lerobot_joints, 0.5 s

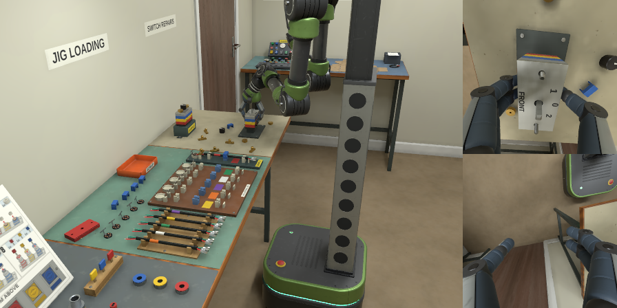R joints 59 -8 130 -22 -88 -150, 230 -548 175, 0 0 -100, 9 100 0, 83, tips 0 -51 145, 12 50 147, -12 50 147. L joints -58 3 99 -34 -82 -121, 365 -119 68, 0 0 -100, 100 4 0, 42, tips 0 29 145, 12 -30 147, -12 -30 147. Torso joints 704. Base. Camera -149 1706 743, 29 -86 -41, -95 -31 -2
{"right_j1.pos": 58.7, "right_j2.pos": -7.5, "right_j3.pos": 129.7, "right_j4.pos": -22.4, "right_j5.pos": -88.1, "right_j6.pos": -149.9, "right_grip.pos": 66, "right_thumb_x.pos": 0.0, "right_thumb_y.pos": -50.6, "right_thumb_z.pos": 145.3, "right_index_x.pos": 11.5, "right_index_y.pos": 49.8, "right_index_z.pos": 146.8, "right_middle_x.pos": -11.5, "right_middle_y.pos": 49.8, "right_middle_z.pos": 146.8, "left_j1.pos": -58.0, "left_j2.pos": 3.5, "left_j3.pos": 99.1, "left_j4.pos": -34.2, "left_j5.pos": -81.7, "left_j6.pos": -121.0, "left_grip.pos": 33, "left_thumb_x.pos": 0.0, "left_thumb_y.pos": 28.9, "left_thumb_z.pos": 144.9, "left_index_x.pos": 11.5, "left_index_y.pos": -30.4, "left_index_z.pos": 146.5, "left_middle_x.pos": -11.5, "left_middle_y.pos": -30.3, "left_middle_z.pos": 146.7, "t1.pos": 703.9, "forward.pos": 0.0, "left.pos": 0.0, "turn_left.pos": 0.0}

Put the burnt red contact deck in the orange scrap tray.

{"right_j1.pos": 46.9, "right_j2.pos": -8.9, "right_j3.pos": 131.0, "right_j4.pos": -21.3, "right_j5.pos": -87.5, "right_j6.pos": -151.7, "right_grip.pos": 64, "right_thumb_x.pos": 0.0, "right_thumb_y.pos": -50.3, "right_thumb_z.pos": 145.0, "right_index_x.pos": 11.5, "right_index_y.pos": 48.8, "right_index_z.pos": 146.8, "right_middle_x.pos": -11.5, "right_middle_y.pos": 48.8, "right_middle_z.pos": 146.8, "left_j1.pos": -57.9, "left_j2.pos": 4.3, "left_j3.pos": 104.6, "left_j4.pos": -33.9, "left_j5.pos": -86.8, "left_j6.pos": -124.6, "left_grip.pos": 22, "left_thumb_x.pos": 0.0, "left_thumb_y.pos": 8.3, "left_thumb_z.pos": 138.3, "left_index_x.pos": 11.5, "left_index_y.pos": -12.4, "left_index_z.pos": 141.5, "left_middle_x.pos": -11.5, "left_middle_y.pos": -12.3, "left_middle_z.pos": 142.3, "t1.pos": 704.0, "forward.pos": 0.1, "left.pos": 0.1, "turn_left.pos": 0.0}
